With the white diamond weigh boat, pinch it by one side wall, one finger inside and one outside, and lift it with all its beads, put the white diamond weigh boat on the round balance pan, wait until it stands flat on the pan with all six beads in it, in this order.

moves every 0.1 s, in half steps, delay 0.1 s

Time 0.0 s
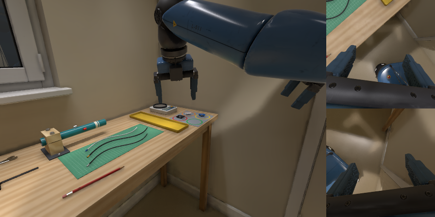C517 R619540392475591532529475592094e662500300 L507529367508593537600492498094e548499285

hold
B501500501
B504500504
B508499507
B512499511
B515499515
B519499518
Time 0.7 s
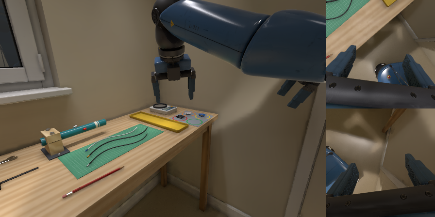C517 R615540396474591532527475593094e660500306 L504529368507593537600492501094e547499287

B522498521
B525498524
B528498527
B531498530
B533498532
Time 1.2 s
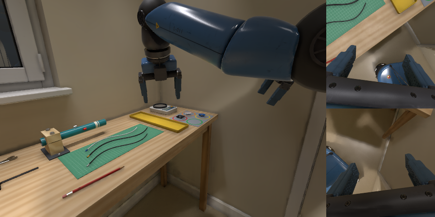C517 R601540409471591529518475595094e653500324 L492529371503593538599492510094e542499295

B535498534
B537497535
B539497537
B540498538
B540498538
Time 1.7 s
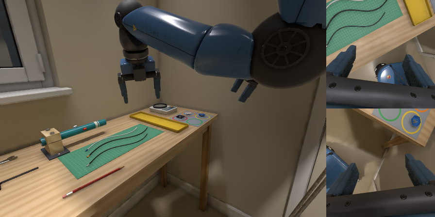C517 R577540425468591525505475597094e640500349 L475529373498593538597492523094e534499305

B540498538
B540498538
B539498538
B538497538
B538497536
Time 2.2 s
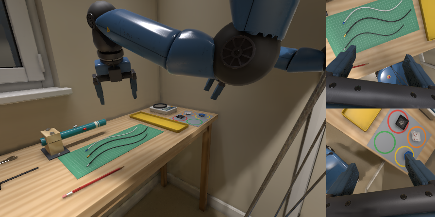C517 R549540439464591520491475596094e623500373 L455529373493593537592492537094e524499314

B536498534
B534498533
B531498530
B529498528
B526498525
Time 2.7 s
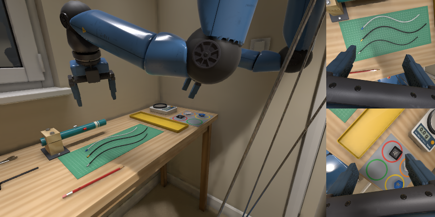C517 R523540448462591515479475595094e606500391 L439529370488593536587492549094e515499320

B523498522
B520499519
B517499516
B513499512
B508499508
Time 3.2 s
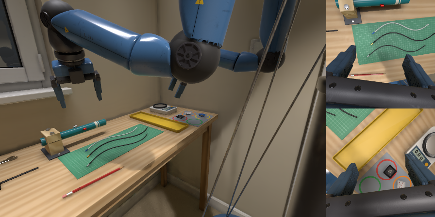C517 R508540452461591513472475593094e595500400 L429529368486593535583492555094e509499323

B505499505
hold
hold
hold
hold
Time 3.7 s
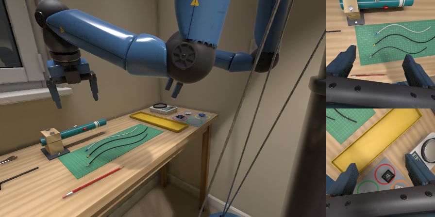C517 R505540452461591512471475592094e594500401 L428529367485593535583492556094e509499324

hold
R512506506500502497460
R528512514502506493460
R545518519503508490460
R554522524503510488460
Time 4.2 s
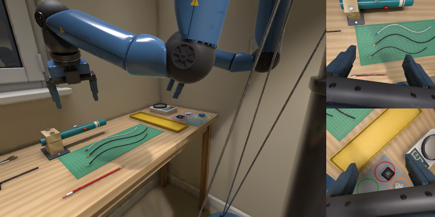C517 R509542454464592514472475593083e595500400 L427529367485593535582492556094e509499324

R565530529505514484460
R573538532507516482460
R574544537508516481462
R572548541507516480500
R563552540505516481500
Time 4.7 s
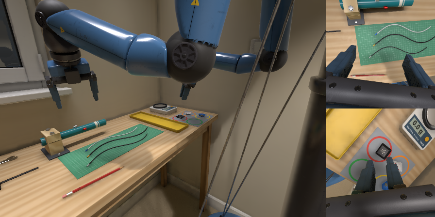C517 R528552463482596522481474595011e598499396 L428529367485593535583492556094e509499324

R552554538507514482500
R535550536505512486500
R520544530503508490500
R510534523
R504524515
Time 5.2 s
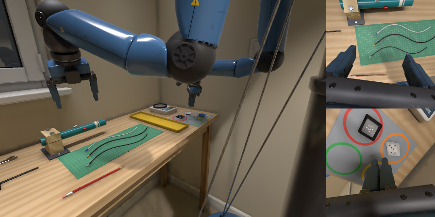C517 R539565472496596527488473596008e595500399 L428529367485593535583492556094e509499324

hold
hold
R500500500
R500500500
R498500501
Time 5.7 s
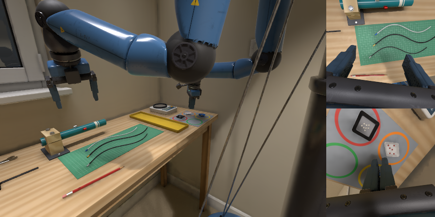C517 R539568473496596527488473595008e594500399 L428529367485593535583492556094e509499324

R496508505
R492518509
R490526513
R491532517
R492532519
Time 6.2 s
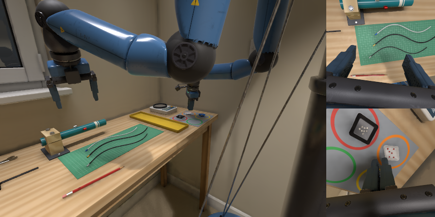C517 R537572476496596527488473595008e591500403 L428529367485593535583492556094e509499324

R492528516
R494522512
R499514508
R501506504
R500502500
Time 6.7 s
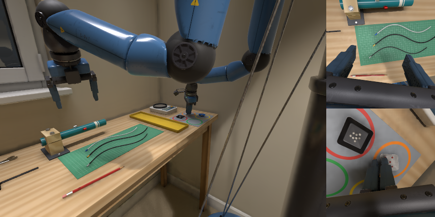C517 R536579480496596527488473595008e589500406 L428529367485593535583492556094e509499324

hold
hold
hold
R500502503500502500500
R498504504
R498506504
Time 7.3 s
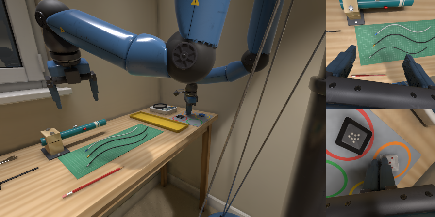C517 R535579480497596527488473596008e588500407 L428529367485593535583492556094e509499324

R500508503
R501506502
R500504503
R500504503
R501504502
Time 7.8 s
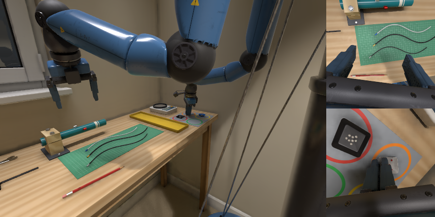C517 R535581481497596527488473596008e587500408 L428529367485593535583492556094e509499324

R500500500
hold
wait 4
R500500500500500500493
R502500499
hold
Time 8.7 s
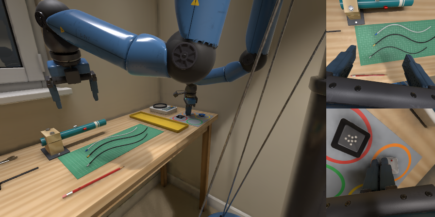C517 R535581481497596527488473596003e587500408 L428529367485593535583492556094e509499324

hold
hold
R500502500508500501500
R500500500521500501500
R502496499530500502500
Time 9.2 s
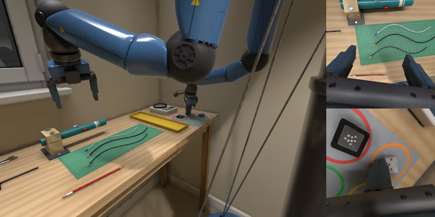C517 R535580481496594535489465593000e589500405 L428529367485593535583492556094e509499324

R502490499531500504500
R502484499522500503500
R500478500
R500476500503498500500
R500476500
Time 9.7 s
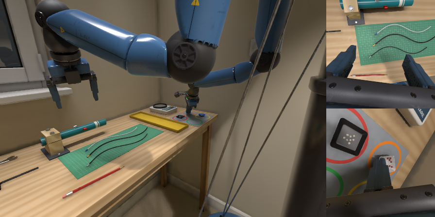C517 R535575481494586550489450586000e595500400 L428529367485593535583492556094e509499324

R500484500500500500500
hold
hold
R500498500
R494490502
R488480507500498500500
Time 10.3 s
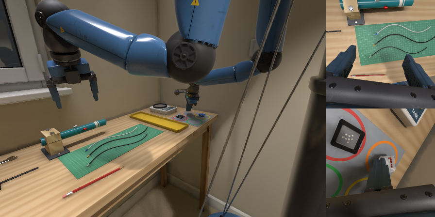C517 R535573481494586550489450586000e595500399 L428529367485593535583492556094e509499324

R477472513500494500500
R465468520500492500500
R449468529500492500500
R437472536500490500500
R426478542500490500500
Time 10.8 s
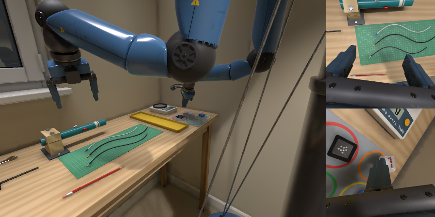C517 R525565486491586550484449585000e588500406 L428529367485593535583492556094e509499324

R418484545500488500500
R415488547500488500500
R417494546498488501500
R422500542498488501500
R431504538500490500500
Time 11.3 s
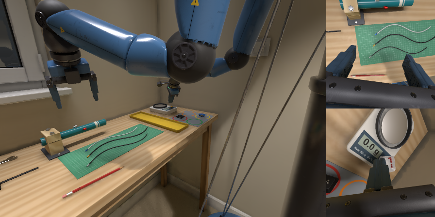C517 R503562499486587548475450583000e569495421 L428529367485593534583492556094e509499324

R443508531500492500500
R454510525500494500500
R466510518
R479508511
R489504506
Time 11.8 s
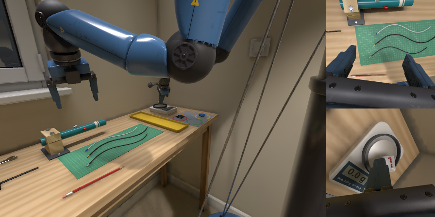C517 R490565506484587547470450581000e557488431 L428529367485593534583492556094e509499324

hold
hold
hold
hold
R501506502
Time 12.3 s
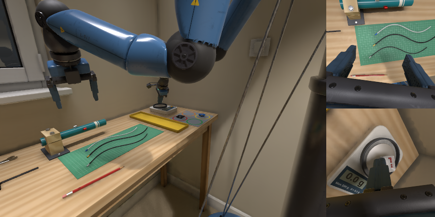C517 R489565507483587547470450581000e557488431 L428529367485593535583492556094e509499324

R502512503497500500500
R502516503
R503516500497500500500
R503516500497500500500
R501512502497500500500
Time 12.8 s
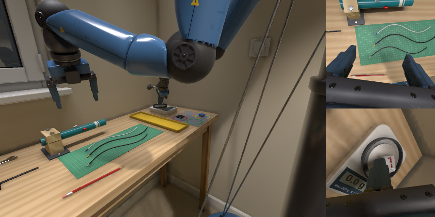C517 R489569507484588545470452582000e555486433 L428529367485593535583492556094e509499324

R500510500
R500506500
hold
hold
R502500499500500500514
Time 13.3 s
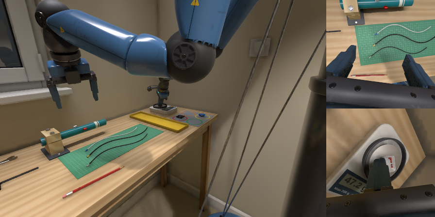C517 R489571507484588545470453583000e554485434 L428529367485593535583492556094e509499324

R502502499500500500508
hold
hold
R500498500
R500492497
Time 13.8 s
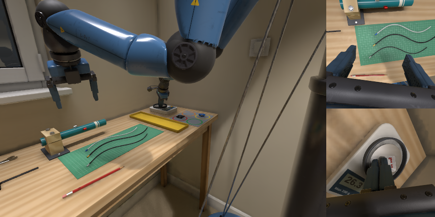C517 R490571507484588545470453583006e554485434 L428529367485593535583492556094e509499324

R504486492
R505476486499500498500
R505466481497500500540
R509456476494500499540
R511448471492500496540
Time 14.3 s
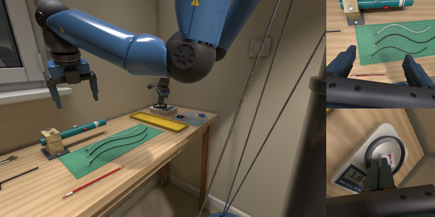C517 R491565504484589543470454584006e560490429 L428529367485593535583492556094e509499324

R510442470491500494540
R510438470489500496540
R511444474489500496540
R507452480492500496540
R506464485493500498540
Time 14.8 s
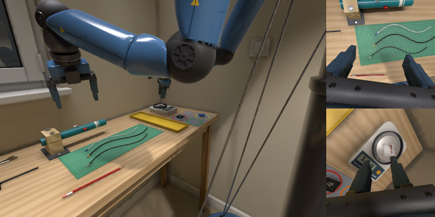C517 R494550496487593535468463587053e563492425 L428529367485593535583492556094e509499324

R504474489494500499534
hold
R502496499499500498500
hold
hold
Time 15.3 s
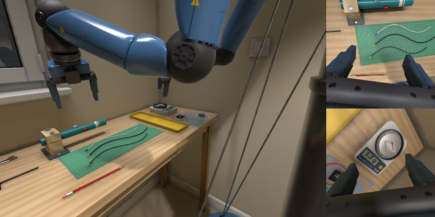C517 R494545494488594532468466588094e563492425 L428529367485593535583492556094e509499324

hold
hold
hold
hold
hold
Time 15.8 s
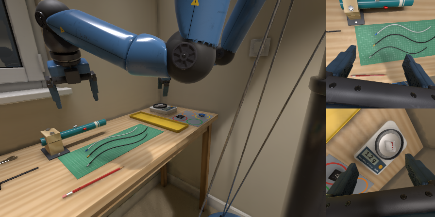C517 R494545494488594532468466588094e563492425 L428529367485593535583492556094e509499324

hold
hold
hold
hold
hold
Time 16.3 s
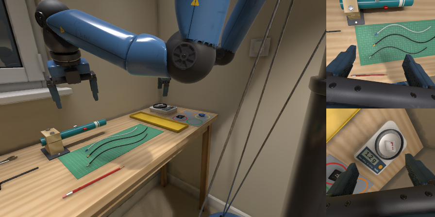C517 R494545494488594532468466588094e563492425 L428529367485593535583492556094e509499324

hold
hold
hold
hold
hold
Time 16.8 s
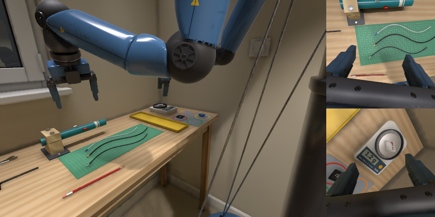C517 R494545494488594532468466588094e563492425 L428529367485593535583492556094e509499324

hold
hold
hold
hold
hold
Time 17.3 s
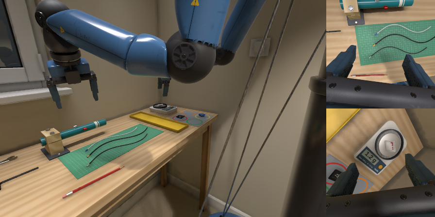C517 R494545494488594532468466588094e563492425 L428529367485593535583492556094e509499324

hold
hold
hold
hold
hold
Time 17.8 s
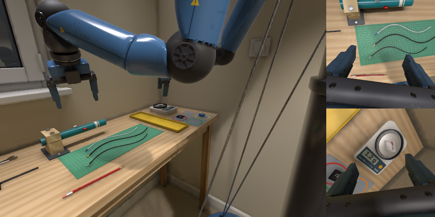C517 R494545494488594532468466588094e563492425 L428529367485593535583492556094e509499324

done
